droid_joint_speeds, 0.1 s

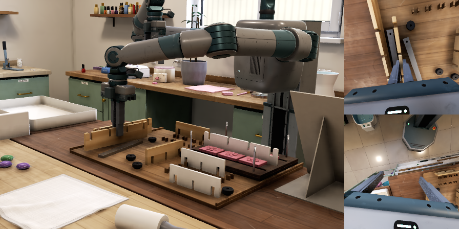R joints 91 46 -60 123 -71 115 -98, 468 -233 273, 0 0 -100, 0 100 0, 128. L joints 94 14 -107 60 -79 78 -116, 759 105 58, 0 0 -100, -33 94 0, 10. Torso joints 704. Base. Camera 1249 1432 425, -46 -87 -21, -89 46 3

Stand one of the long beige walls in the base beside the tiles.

[0.00, 0.00, 0.00, 0.00, 0.00, 0.00, 0.01, 0.00, 0.28, 0.20, 0.06, 0.31, 0.10, 0.21, 0.35, 1.00, 0.000, 0.000, 0.000, 0.00]
